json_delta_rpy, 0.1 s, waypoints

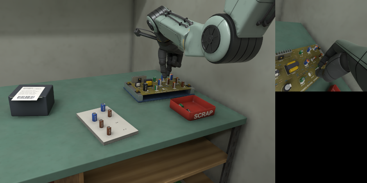R 677 -110 884, 2 -3 -100, 54 -84 4, 0, tips 20 43 148, 22 69 150, 8 54 75, -13 52 68. Camera -141 365 1177, 85 -36 -38, -37 -93 5

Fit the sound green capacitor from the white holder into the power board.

{"arm": {"position": {"x": 0.1, "y": -1.0, "z": -6.1}, "rotation": {"roll": -0.1, "pitch": 0.1, "yaw": 0.1}, "thumb": {"thumb_x": 2.1, "thumb_y": 11.5, "thumb_z": -3.4}, "index": {"index_x": 1.2, "index_y": -10.1, "index_z": -3.0}, "middle": {"middle_x": 0.0, "middle_y": 0.0, "middle_z": -0.2}, "ring": {"ring_x": 0.0, "ring_y": 0.1, "ring_z": 0.0}}}
